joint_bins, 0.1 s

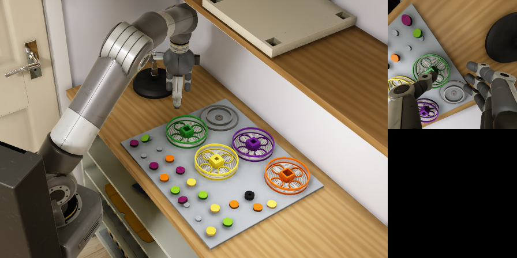R joints 37 34 40 89 -45 78 -37, 636 -88 120, -1 0 -100, 92 38 -1, 64, tips 0 -47 176, 30 40 178, 0 40 178, -30 40 178. Torso joints 694. Base. Camera -702 -698 1283, 69 28 -67, 41 -91 4

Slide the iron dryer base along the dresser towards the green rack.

117 138 125 113 122 135 144 106 128 128 128 128 128 128 128 128 128 128 128 128 128 128 128 128
